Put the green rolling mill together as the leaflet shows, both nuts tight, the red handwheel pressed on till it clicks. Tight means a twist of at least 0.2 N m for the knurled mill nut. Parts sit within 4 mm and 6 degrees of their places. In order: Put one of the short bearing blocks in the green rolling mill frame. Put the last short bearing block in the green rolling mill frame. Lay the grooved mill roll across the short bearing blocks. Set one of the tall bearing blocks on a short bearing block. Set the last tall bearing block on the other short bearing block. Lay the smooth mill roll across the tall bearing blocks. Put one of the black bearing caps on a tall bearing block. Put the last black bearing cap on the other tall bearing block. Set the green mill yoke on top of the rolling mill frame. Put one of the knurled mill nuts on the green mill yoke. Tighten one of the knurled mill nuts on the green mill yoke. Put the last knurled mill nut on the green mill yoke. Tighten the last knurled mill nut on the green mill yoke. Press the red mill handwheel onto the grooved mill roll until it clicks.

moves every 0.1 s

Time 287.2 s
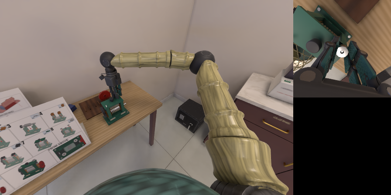C540 R449606381500600499550501587022e568547371

R499501503500553500500
R499501503500553499500e500488497
R499501503500553499500
R499501503499554499500e498489497
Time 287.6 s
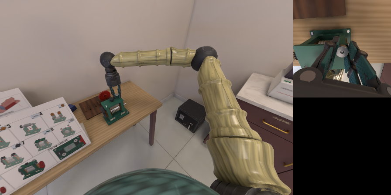C540 R449606381500600499596500526022e568542370

R499501502500554499500
R499501502500553499500
R499501502500553499500e498487496
R499501502500553499500
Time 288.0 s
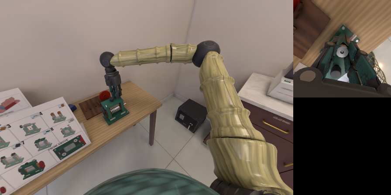C540 R449606381501600499587499450022e567536368

R499501502500554500500
R499501502500554500500e497485495
R499502502500553500500
R499502502500540500500
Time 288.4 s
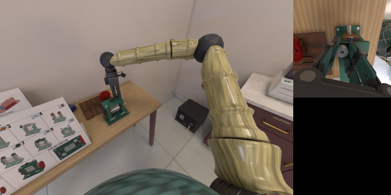C540 R449606381500600499529499404022e566530366

R499502502500519500500
hold
hold
R499502502500501500512
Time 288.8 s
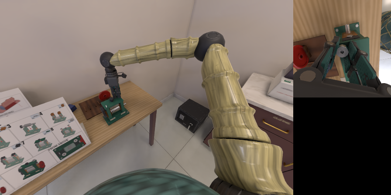C540 R449606381500600499520499402022e566528365

hold
hold
hold
R499499500500498500500
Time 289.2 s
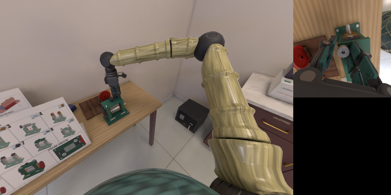C540 R449606382500600499520499402034e565528365

R499488500500491500500
R500478500500481501507
R500482499500466501500e505507502
R500495499500454500500e503516506
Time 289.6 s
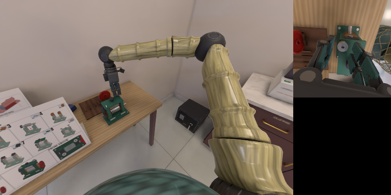C540 R448599382500600499555499417042e566528365

R500502501500449500500e502518507
R500500501500448501500
R500500499501448501500
R500500499501448501500e502515505
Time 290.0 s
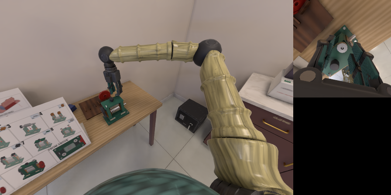C540 R449600382500600499598500480042e567535368

R499501499500448500500
R500500500500448500500e500516505
R500500500500448501500
R500500500500448501500
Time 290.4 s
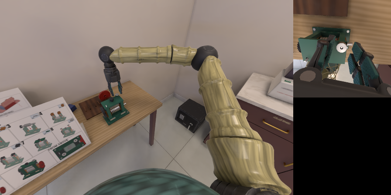C540 R449600382500600499584501555042e568542370

R500501500501448500500e500513504
R499500499501449500500
R500500499500449500500
R500500500500448501500e500513503
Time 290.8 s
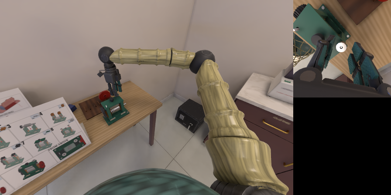C540 R449600382500600499521501598042e568547371

R500500500500448501500
R500501500500448500500
R499499500501448501500e498512503
R499500499500448501500
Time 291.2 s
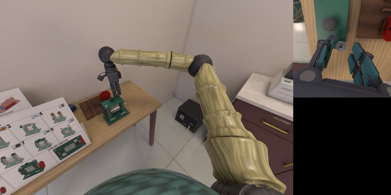C540 R449600382500600499446501584042e568552372

R501501500500448500500
R500500500501448500500
R499502499501451501500e499512502
R500514500500463500500
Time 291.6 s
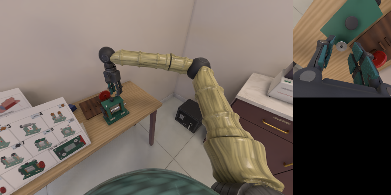C540 R449601382500600499403500526042e568556373

R501523501500477500500
R499516500500489500500
hold
hold
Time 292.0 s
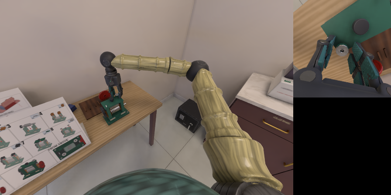C540 R449606382500600499401500511042e567560374

R500501500500500500472
hold
hold
hold
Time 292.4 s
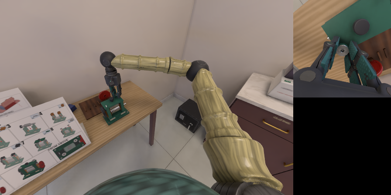C540 R449606382501600499401501511024e567560374

hold
R499502500500514500500
R499502500500535500500e500499500
R499502500500548500500
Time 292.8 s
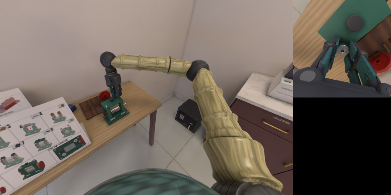C540 R449606382501600499409501542024e567560374

R499502500500552500500
R498502500500553500500
R497502501500553500500e499494499
R497502501500553500500
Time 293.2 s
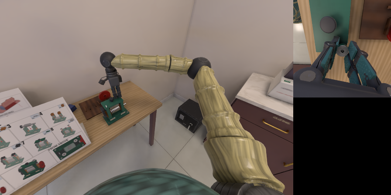C540 R449606382501600499465501593023e568556373

R497502502500553500500
R497502502500553500500e501491498
R497502502500553500500
R497502503500553500500
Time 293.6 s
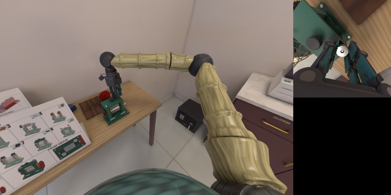C540 R449606381501600499540500592023e568551372

R497502503500553500500e498493499
R498502503500553500500
R499502503500553500500
R499502503500553500500
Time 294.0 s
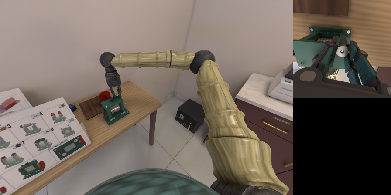C540 R449606381500600499593500537023e568547371

R499502503500553500500e499489497
R499502503500553500500
R499502503500553499500e499490497
R499503503500553499500
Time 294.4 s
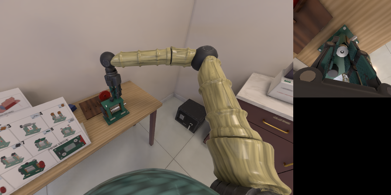C540 R449606381500600499593499463023e568542370

R499503503500553499500
R499503503500540500500
R499503503500520500500
hold
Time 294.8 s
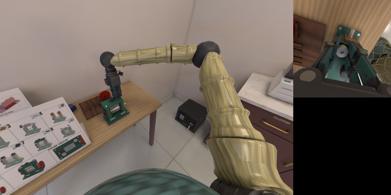C540 R449606382500600499568499427023e567537369

hold
R499502502501503500512
hold
R499503501500502500500
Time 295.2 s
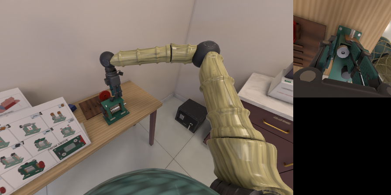C540 R449606382501600499567499426035e567537368

hold
R500500500
R500492500e502500500
R500480500
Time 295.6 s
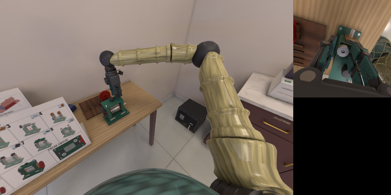C540 R449604382501600499566499425035e567537368

R500466499
R501457494
R504456484
R509460475e511480490
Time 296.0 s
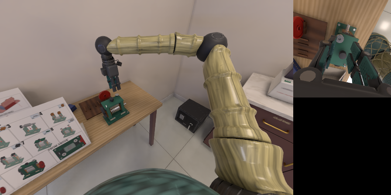C540 R450586378500600499566499425035e569529365

R512469464e514484491
R513477458e515485491
R513483457e515486491
R512487461e513488492
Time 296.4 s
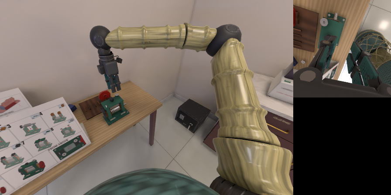C540 R456577360500600500566500425035e575522361

R510491471e509492494
R506494481
R502497491
hold
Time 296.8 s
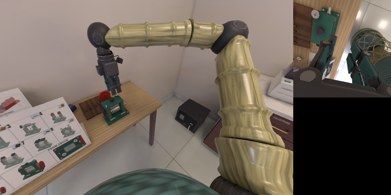C540 R458574353500600499566499425035e578519359

hold
hold
hold
B500500506
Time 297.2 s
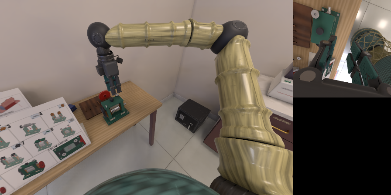C540 R458574353500600499566499425035e578519359

B500500516
B500500526
R498500499 B500500537
R498500499 B500500547
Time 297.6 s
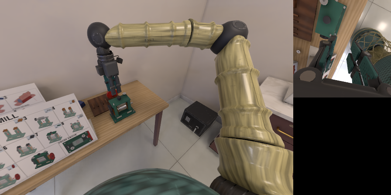C540 R458574353500600499566499425035e580519357

B500500555
B500500562
R499500499 B500500569
B500500574
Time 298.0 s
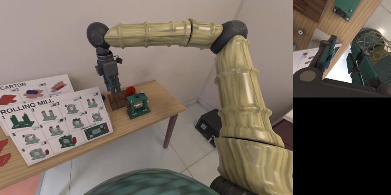C540 R457575353500600499566499425035e581519357

R499500499500499500500 B500500578
R499500500 B500500580
B500500580
B500500579
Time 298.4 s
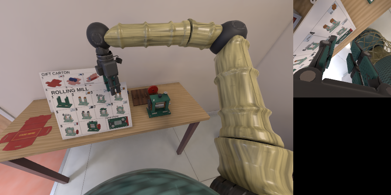C540 R457575353500600499567499426035e581519357

B500500576
B500500572
B500500567
B500500560
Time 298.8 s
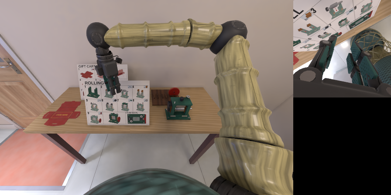C540 R457575353500600499567499426035e580519357

B500500552
B500500544
R501500500 B500500534
R501500500 B500500523
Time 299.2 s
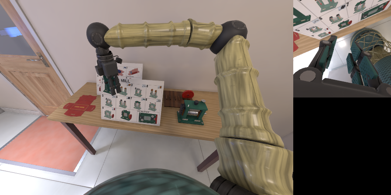C540 R458575353501600499567499426035e578519358

R502499500 B500500512
R502499500500501500500
hold
hold
hold
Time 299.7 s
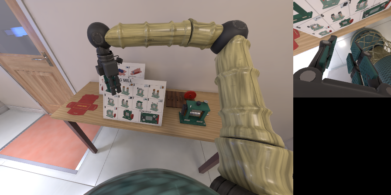C540 R458575353501600499566499425035e577519359

R497494508500501500515 B500500500
R494488519500503500500
R497486533500504500500
R503487543500505500500e500504502
